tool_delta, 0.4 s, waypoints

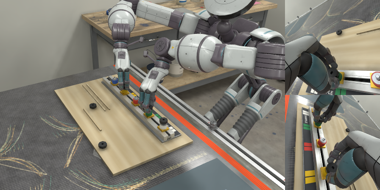R -79 716 1286, 0 100 -2, -3 -2 -100, 23, tips 20 35 153, 34 79 154, 9 79 154. L 34 716 1099, 0 100 -3, 46 3 89, 24, tips 22 -35 153, 33 -79 154, 9 -80 155. Base. Camera 806, 0 52 86, 100 -1 0

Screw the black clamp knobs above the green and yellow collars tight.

R500500500499497565485t503517496i499493498m500492497 L499499500501505584485t500484496i499507498m500509497 B500500500
